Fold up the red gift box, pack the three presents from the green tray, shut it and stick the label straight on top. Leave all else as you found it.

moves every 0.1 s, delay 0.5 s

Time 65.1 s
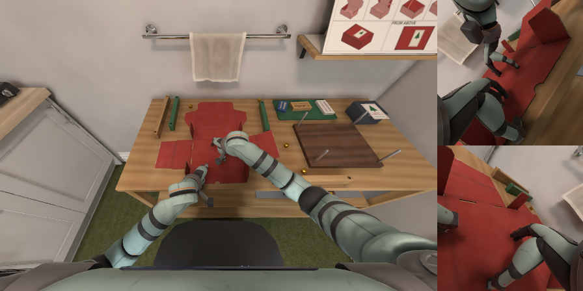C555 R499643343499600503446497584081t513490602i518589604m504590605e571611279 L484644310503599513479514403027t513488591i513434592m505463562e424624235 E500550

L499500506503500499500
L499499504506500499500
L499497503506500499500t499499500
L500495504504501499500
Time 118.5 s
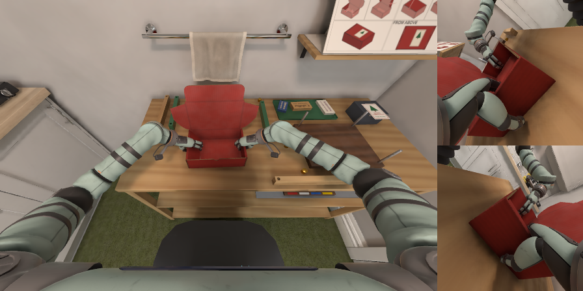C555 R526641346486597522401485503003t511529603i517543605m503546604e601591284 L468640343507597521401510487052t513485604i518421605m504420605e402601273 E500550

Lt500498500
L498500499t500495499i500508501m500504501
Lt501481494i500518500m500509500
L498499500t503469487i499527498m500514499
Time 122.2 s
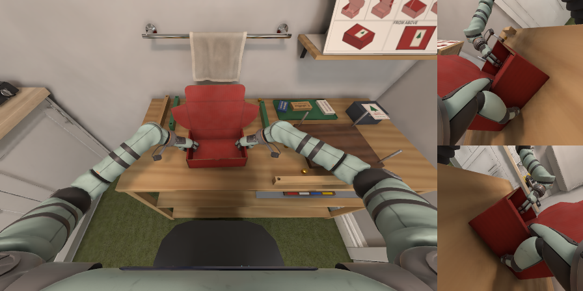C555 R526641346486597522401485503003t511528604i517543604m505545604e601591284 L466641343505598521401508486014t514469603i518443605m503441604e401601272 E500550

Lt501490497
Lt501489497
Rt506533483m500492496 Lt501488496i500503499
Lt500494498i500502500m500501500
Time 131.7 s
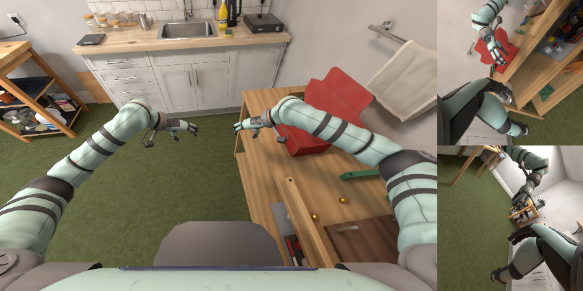C555 R526615346492598519402488518064t512501604i518577605m504577605e608575289 L466615343507598520405512471063t512498604i518423606m503422605e394591274 E500550

hold
hold
hold
hold
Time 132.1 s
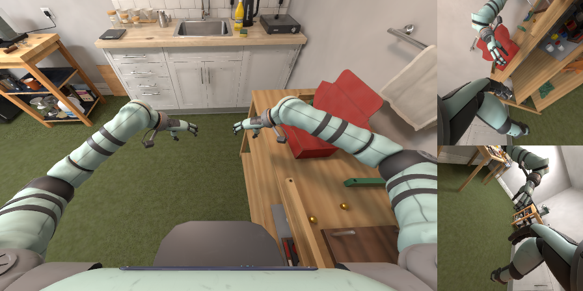C555 R526615346491598519402488518064t512501604i518577605m504577605e607575288 L466615343507598520405512471063t512498604i518423606m503422605e394591276 E500550

hold
E497500
E482498
E455496
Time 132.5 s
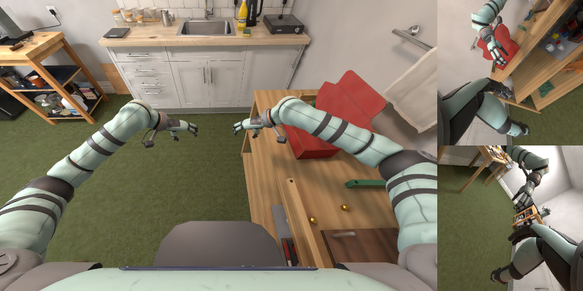C555 R526615346492598519402488518064t512501604i518577605m504577605e608575288 L466615342507598520405512471063t512498604i518423606m503422605e394591276 E500550

E422493
E391490
E368488
E357487
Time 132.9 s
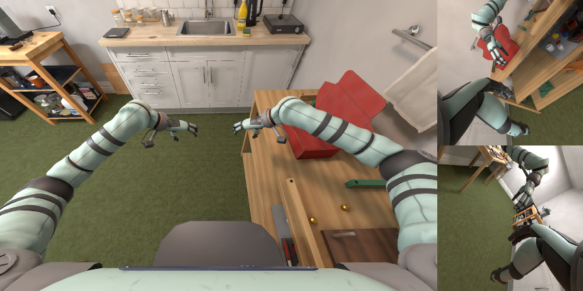C555 R526615346492598519402488518064t512501604i518577605m504577605e608575288 L466615342507598520405512471063t512498604i518423606m503422605e394591276 E500550

E357487
E370488
E394490
E427494
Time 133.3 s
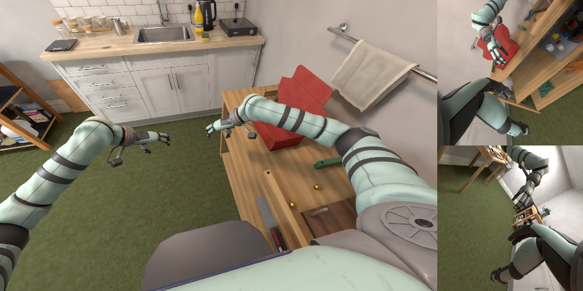C553 R493616348487598516401488491064t512501604i518577605m504577605e588576315 L437616328501598521417512446063t512498604i518423606m503422605e386591244 E484549

hold
hold
hold
hold
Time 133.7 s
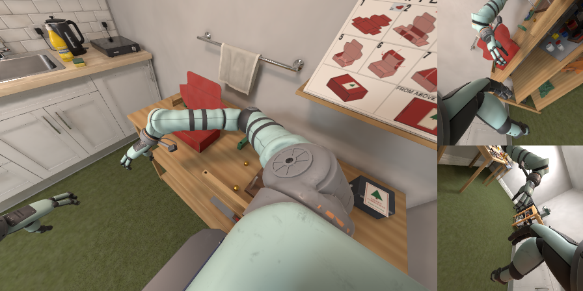C548 R427617321480598506425488435064t512501604i518577605m504577605e524577349 L392617272489598518463512408063t512498604i518423606m503422605e399593175 E449545

hold
hold
hold
Re500508496
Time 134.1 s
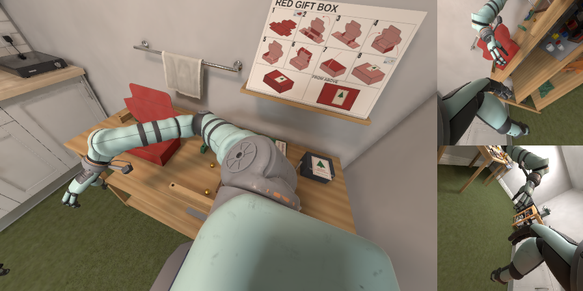C546 R407618300479598500443488419064t512501604i518577605m504577605e494578351 L385618244485598514487512402063t512498604i518423606m503422605e416594151 E434544

Re501524489
R501499499e502536482
R501499499e501540477
Re499538473
Re497537469
Re495534465
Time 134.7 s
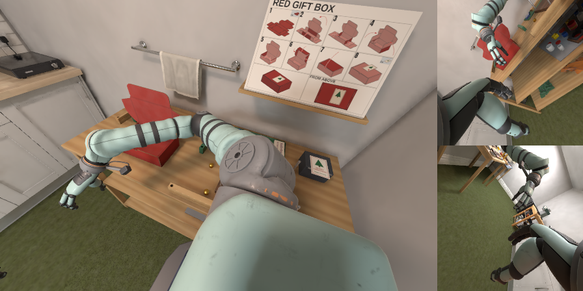C546 R406618300479598500443488418064t512501604i518577605m504577605e493580350 L385618244485598514488512402063t512498604i518423606m503422605e417594151 E434544

R501499500e495523473
Re497509487
hold
hold
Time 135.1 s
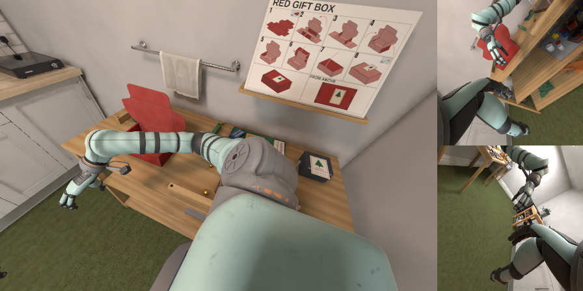C546 R406618299479598500444488418064t512501604i518577605m504577605e494596341 L385618244485598514488512402063t512498604i518423606m503422605e417594151 E434544

hold
R509496515499507498500t500497500i500503500m500503499
R518495531498515496500m500503499
R521494538498517496500m500502500
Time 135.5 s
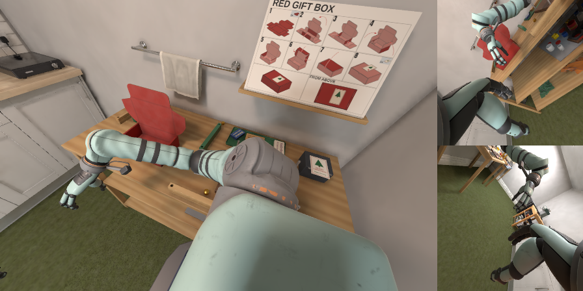C546 R407618300479598500443488418064t512501604i518577605m504577605e493606331 L385618244485598514488512402063t512498604i518423606m503422605e417594151 E434544

R521494538498517495500e522496514
R521495537498517495500
R520495536499517495500
R520494537499517495500
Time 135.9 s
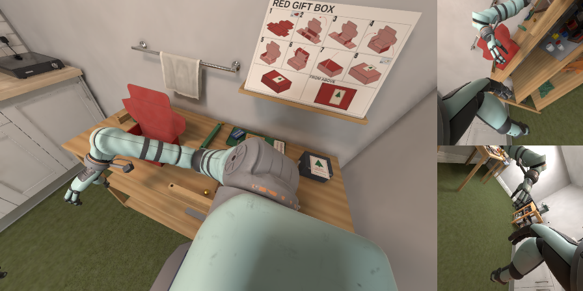C546 R409618305481598501437488423066t512500604i518578605m504579605e495606332 L385618244485598514488512402063t512498604i518423606m503422605e417594151 E434544

R520494537498517495500e519491511
R520494537498517495500e518492509
R521495536499517495500
R525496533499517496500
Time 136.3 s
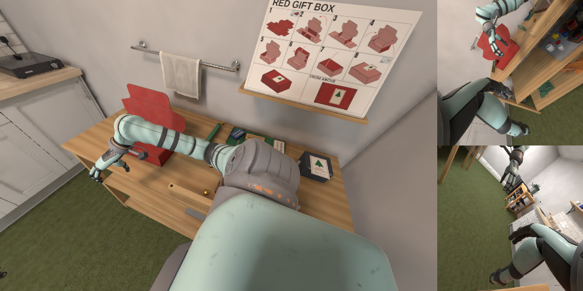C546 R418616321488599502419491443070t512498604i518580605m504580605e505604339 L385618244485598514488512402063t512498604i518423606m503422605e416594150 E434544

R530498529499517498500
R535500524500518499500e535499500
R539501519500518499500e537501495
R541502517500517499500e539500492
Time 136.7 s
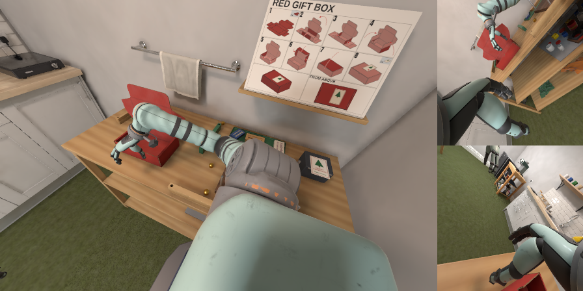C546 R428614340497600501405498469070t512498604i518580605m504580605e517598346 L385618244485598514488512402063t512498604i518423606m503422605e416594151 E434544

R541503518500517499500e539500490
R541503518500518499500e537500488
R541503517501518500500e536500486
R541503518501517500500e534501484
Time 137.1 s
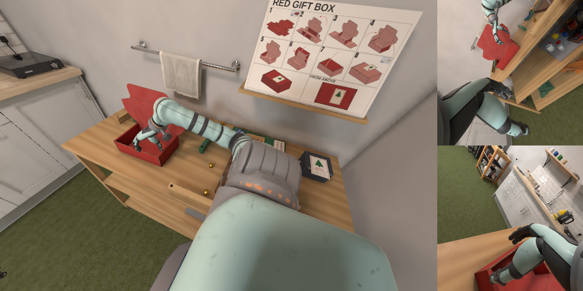C546 R442614351499600500400499496070t512498604i518580605m504580605e533597346 L385618243485598514488512402063t512498604i518423606m503422605e416594150 E434544

R541505519501515499500e530501482
R542507521503511498500e527502480
R542509523505507497500e524502480
R542512525505505497500e521503481
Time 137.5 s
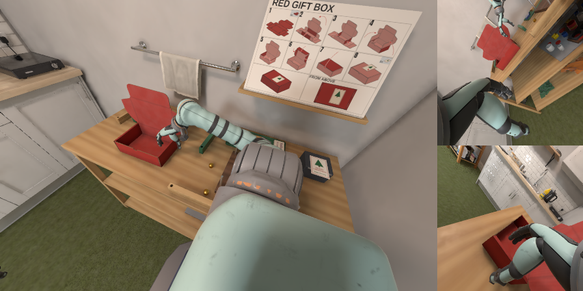C546 R458616359500600500402500519070t512498604i518580605m504580605e546597342 L385618244485598514488512402063t512498604i518423606m503422605e416594151 E434544

R539512524505504497500e517503482
R524507514
R508501504502501499500
R501499500
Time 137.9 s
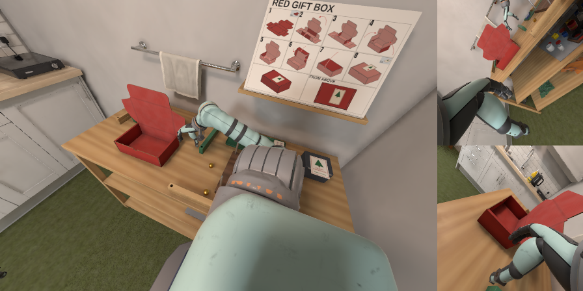C546 R476619369501600503408500538070t512498604i518580605m504580605e560598334 L385618244485598514488512402063t512498604i518423606m503422605e416594151 E434544

hold
hold
hold
R500498498
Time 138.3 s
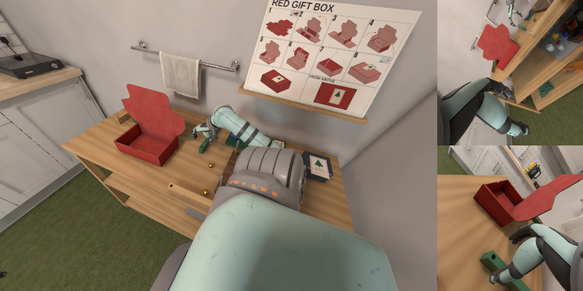C546 R489623377504600508410500543070t512498604i518580605m504580605e567598327 L385618244485598514488512402063t512498604i518423606m503422605e416594151 E434544

hold
hold
R500498499
hold
hold
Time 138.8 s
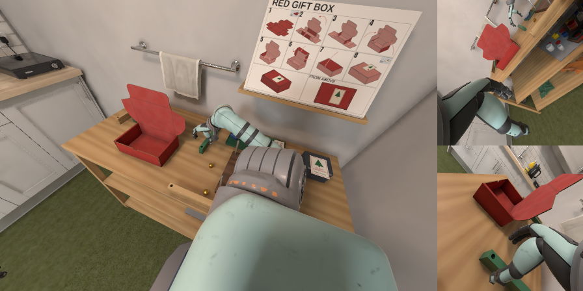C546 R489623377504600509410500543070t512498604i518580605m504580605e568599327 L385618244485598514488512402063t512498604i518423606m503422605e416594151 E434544

R518504511502501499500
R536509522503503498500
R543510526502503499500e511501487
R543509527502503500500e508501490
R543508528501503499500e506499494
R544507527501503499500
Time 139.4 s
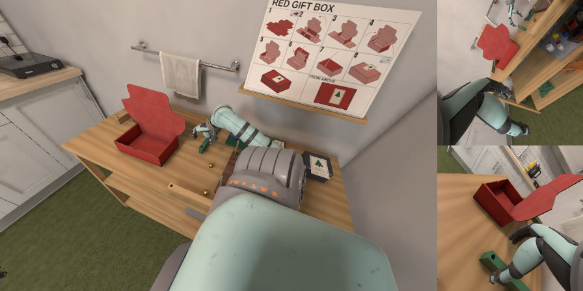C546 R489623378504599509410500543070t512498604i518580605m504580605e567599327 L385618244485598514488512402063t512498604i518423606m503422605e416594151 E434544

R544506523
R546505517502500499500
R549504509504499498500
R550502503505497497500
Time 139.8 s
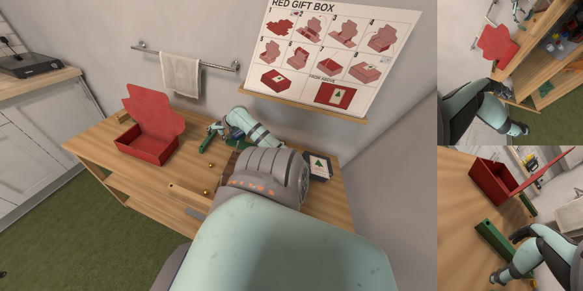C546 R508628390506599512412500547070t512498604i518580605m504580605e572598322 L385618244485598514488512402063t512498604i518423606m503422605e416594151 E434544

R551501499505496497500e511499484
R551501496505496497500e510500483
R551501494504496497500e511497484
R552500493503496497500e510494487
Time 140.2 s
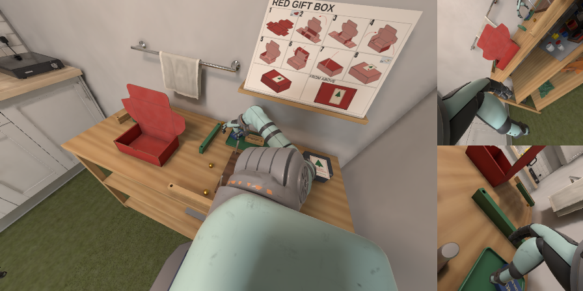C546 R528631400507599513412500548070t512498604i518580605m504580605e575597320 L385618244485598514488512402063t512498604i518423606m503422605e416594151 E434544

R552500490501497498500e510493489
R551499488500497498500
R550499488500496498500
R550499488500496498500
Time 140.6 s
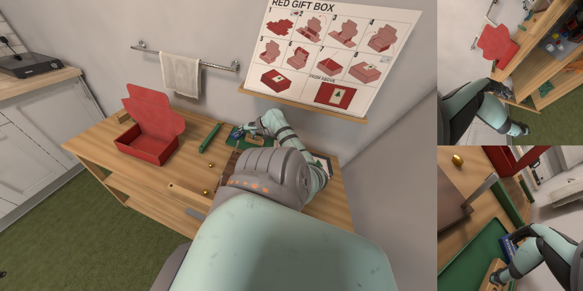C546 R550632400509597521410500543070t512498604i518580605m504580605e580596313 L385618244485598514488512402063t512498604i518423606m503422605e416594151 E434544

R550499488499496498500
R547499489499497498500
R529499492
hold
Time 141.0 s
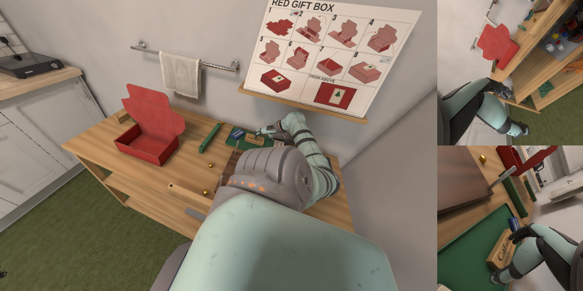C546 R573633396511597523407501538070t512498604i518580605m504580605e585593309 L385618244485598514488512402063t512498604i518423606m503422605e416594151 E434544

hold
hold
hold
hold
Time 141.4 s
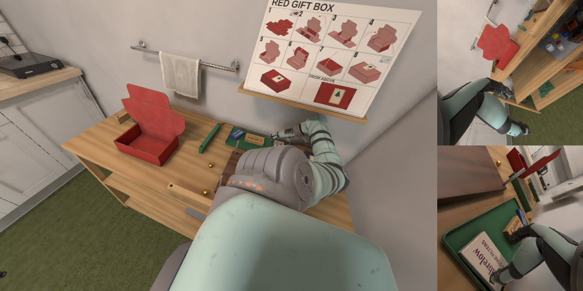C546 R593633392511597523405503532070t512498604i518580605m504580605e588587309 L385618244485598514488512402063t512498604i518423606m503422605e416594151 E434544

R501510500500499500500
R502521500500498500500
R501522500
R500518499
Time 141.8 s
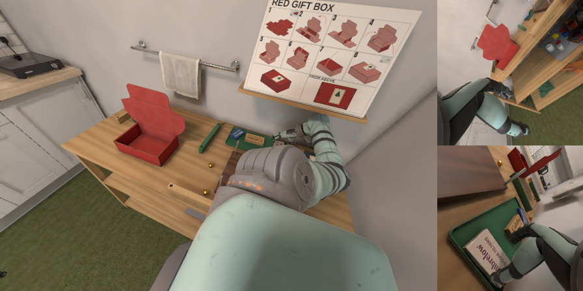C546 R594633392512597523406504533070t512498604i518580605m504580605e589587309 L385618244485598514488512402063t512498604i518423606m503422605e416594151 E434544

R500509499
R500501499501500500500
hold
Rt501501500
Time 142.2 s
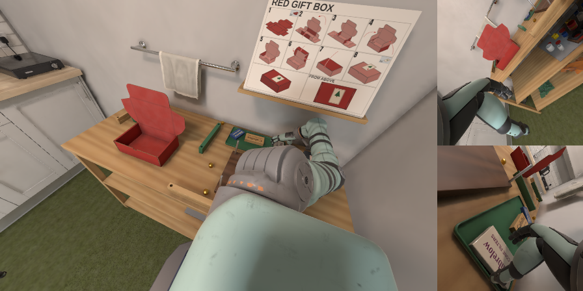C546 R594641392511597523405504531070t512498604i518580605m504580605e586589311 L385618244485598514488512402063t512498604i518423606m503422605e416594151 E434544

hold
hold
hold
hold
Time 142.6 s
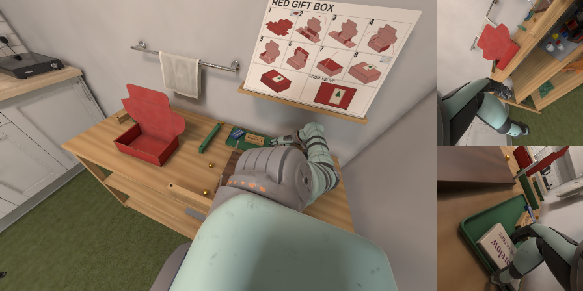C546 R595644392511597524405504531070t512498604i518580605m504580605e585591312 L385618244485598514488512402063t512498604i518423606m503422605e416594151 E434544

hold
R500497500t500502500i500493500m500495500
R500496500
R500496499m500495500
Ri500494500m500495500
Ri500494500m500495500
R500496499i500494500m500495500
R498486499i500494500m500495500
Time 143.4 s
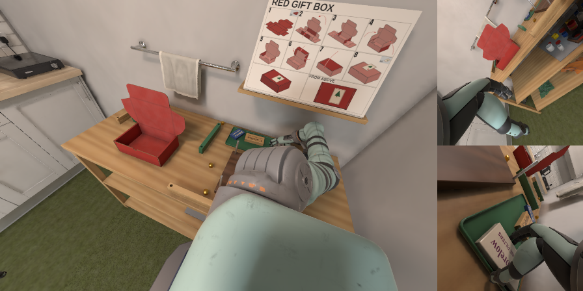C546 R594643392511596524405503531066t513499604i518577605m504578605e585590312 L385618244485598514488512402063t512498604i518423606m503422605e416594151 E434544

R495476500i500500501m500495500
R484475502500501500500i500502500m500495500
R472479505500503501500i500503500m500495500
R461487508500504501500m500495500e497507496
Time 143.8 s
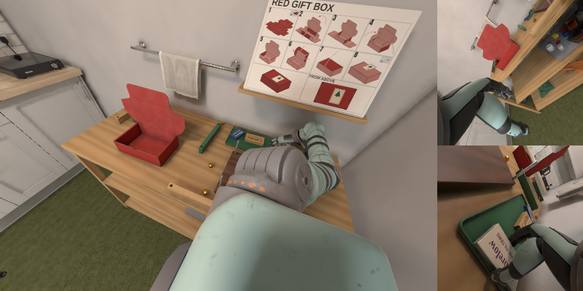C546 R595643392511596524405503531058t513500604i518570605m504572605e585590312 L385618244485598514488512402063t512498604i518423606m503422605e416594151 E434544

R453494510501504502500m500495500
R450496510501504502500m500495500
R449496510500504502500m500495500
R449496509500504502500m500495500
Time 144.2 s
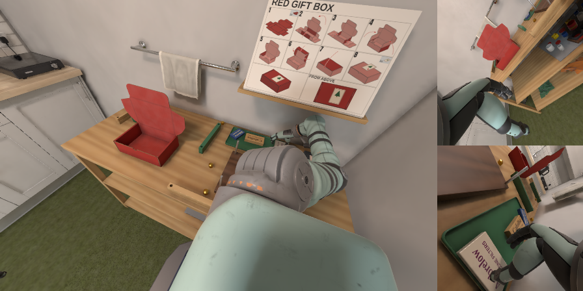C546 R589634393512596523405504532055t513500604i518569605m504566605e587588309 L384618244485598514488512402063t512498604i518423606m503422605e415594151 E434544

R449496508500503502500m500495500
R449496506499503502500m500495500e488508512
R449496505498503502500m500495500e486508514
R449496504498503502500m500495500
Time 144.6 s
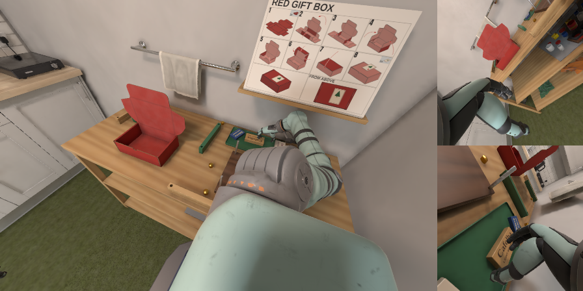C546 R569632397512597523408502538052t513500604i518569605m504560605e586592309 L385618244485598514488512402063t512498604i518423606m503422605e416594151 E434544

R449496501498502502500m500495500
R451495496498501502500m500495500
R453494490498501501500m500495500
R455492482499500501500m500495499e490506507
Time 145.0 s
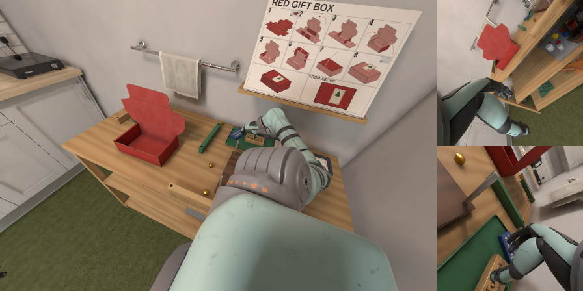C546 R546631401511597521410501543049t513500604i518569605m504554605e581594313 L385618244485598514488512402063t512498604i518423606m503422605e416594151 E434544

R456490476500498501500m500494499e491507503
R457489472t500505500i500498500m500499499e492505504
R457489472500498501500t500510501i500495500m500499499e491503507
R458489472500498501500t500507500m500498500e489503510
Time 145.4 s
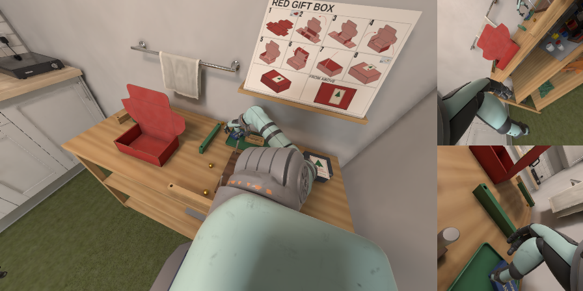C546 R524630400510598517411501546046t513500604i518569605m504549606e576596320 L385618244485598514488512402063t512498604i518423606m503422605e416594151 E434544

R458488472500497500500t500507500i500495500e486503512
R458487472500497500500t500506500i500495500e483502515
R458487472500497500500t500507500i500495500e480501517
R458487472500497500500t500507500i500495500e477501519
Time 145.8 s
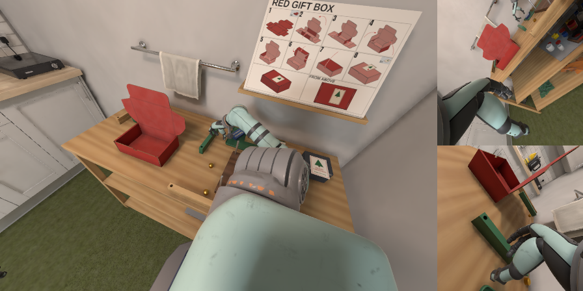C546 R504627390509598517411500545042t513502604i518569605m504544605e572598323 L385618244485598514488512402063t512498604i518423606m503422605e416594151 E434544

R458487474500497500500t500507500i500495500e473501520
R457489480500497500500t500506500i500495500
R455492487501497500500t500506500i500495500
R453496497t500506500i500495500
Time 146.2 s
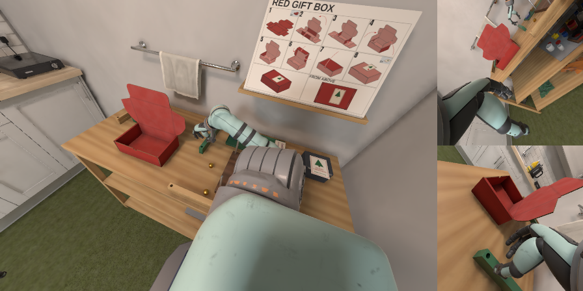C546 R483621376509598519409500541027t513512604i518562605m504542605e564600330 L385618244485598514488512402063t512498604i518423606m503422605e416594151 E434544

R451498505501499500500t500506500i500495500e451504514
R451499511502499500500t500506500i500495500e449504510
R451500513502498500500t499506500i500495500e450501508
R452502517501498499500t499505500i500495500e451498507
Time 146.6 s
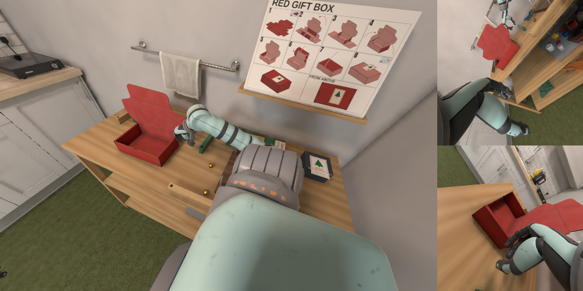C546 R466618368509598520407501538018t513518605i518556605m504542605e553600337 L385618244485598514488512402063t512498604i518423606m503422605e416594151 E434544

R454502521500498499500t500505500i500495500e451494505
R455502523501498499500t500506500i500494500
R458502522501498499500t500505500i500494500
R475501513t500505500
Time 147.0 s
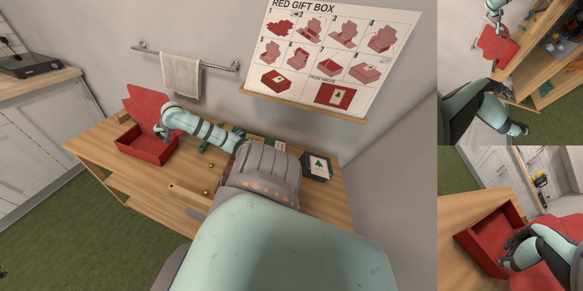C546 R444618371510597522407501536009t513525605i518551605m504542605e533600343 L385618244485598514488512402063t512498604i518423606m503422605e416594151 E434544

R493499503t500504500m500501501
Rt500505498i500496498m500499499
Rt501510496i499493497m500497499
R501499500
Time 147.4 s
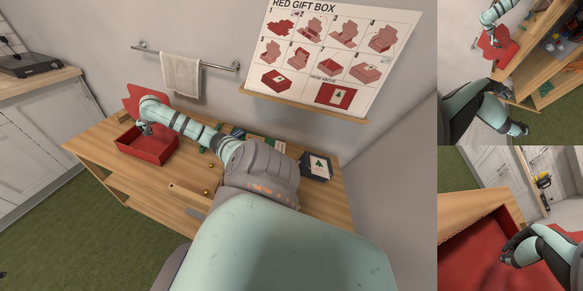C546 R424619380512597523406504534000t513531605i518545606m504542605e511597346 L385618244485598514488512402063t512498604i518423606m503422605e416594150 E434544

Rt501504499i500497499m500499500
R510498494t501500500i500501500m500503501
R530496484499501502500t500485503i501516503m499515503
R545495477498502503500t500470501i501531502m499529502
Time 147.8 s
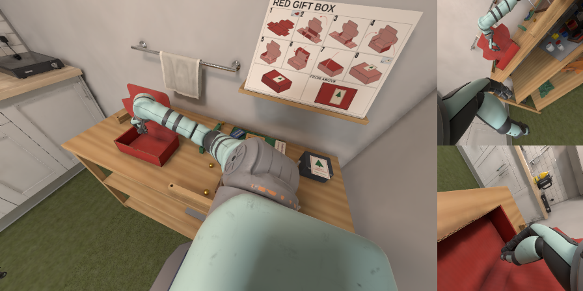C546 R420619382512597523406504533000t512534605i518542605m504542605e505595346 L385618243485598514488512402063t512498604i518423606m503422605e417594150 E434544

R549495476497502503500t500465500i500531500m500531500
R549496478497502502500i499523498
R550498481498501501500i499514497m500516498e548505491
R550499484498501501500t500495499
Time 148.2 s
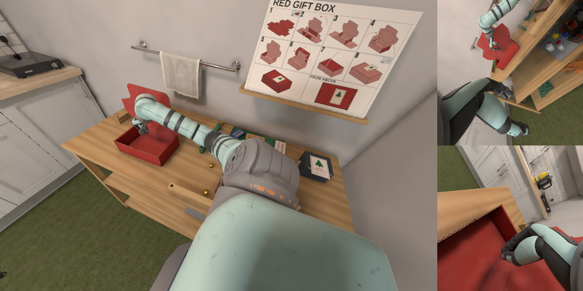C546 R423619380511597523406503533000t512534604i518543605m504542605e507596345 L385618243485598514488512402063t512498604i518423606m503422605e417594150 E434544

R551499487497501501500m500505499
R552499492498501500500i500501500
R551502499498502499500e544497481
R548505508498503499500e537499478
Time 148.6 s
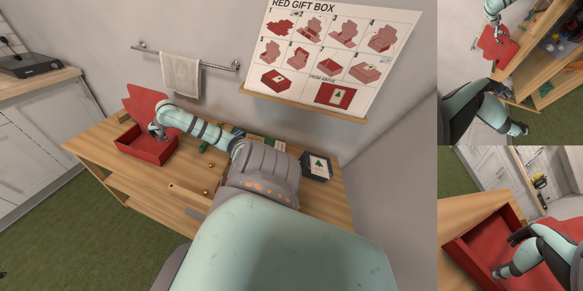C546 R443618371507598520407500536061t512501605i518575606m503574606e527600345 L385618243485598514488512402063t512498604i518423606m503422605e416594150 E434544

R545508517499503500500e532499478
R544510524499503500500e527499480
R544511526499503500500
R544511527500503500500
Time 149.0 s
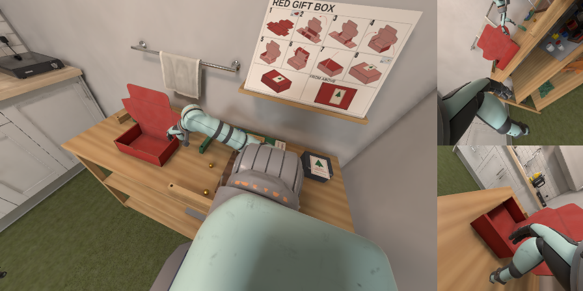C546 R466618367506598517407499537069t512499605i518581605m503580605e550599339 L385618244485598514488512402063t512498604i518423606m503422605e416594151 E434544

R544510527500503499500
R543509527e511498489
R543508527501501499500
R543507527502501499500
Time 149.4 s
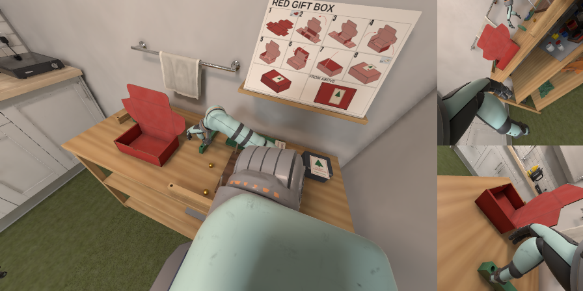C546 R485622375506599514409500541069t512499605i518580605m503580605e565599329 L385618244485598514488512402063t512498604i518423606m503422605e416594151 E434544

R543507526
R544506522502501499500
R546505516e507499493
R549503508502499499500e509499489
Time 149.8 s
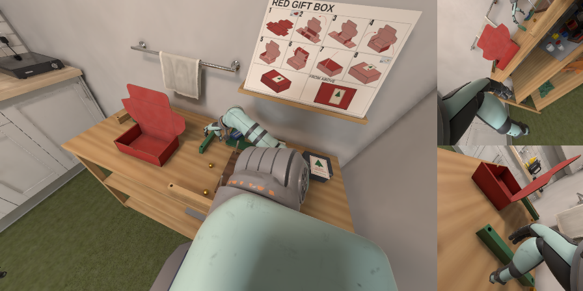C546 R504627388507599514410500544069t512499605i518580605m503580605e572598323 L385618244485598514488512402063t512498604i518423606m503422605e416594151 E434544

R551501502503498498500e512497485
R552501498504498498500e512496484
R552502496503498498500e511497485
R551501494502498498500
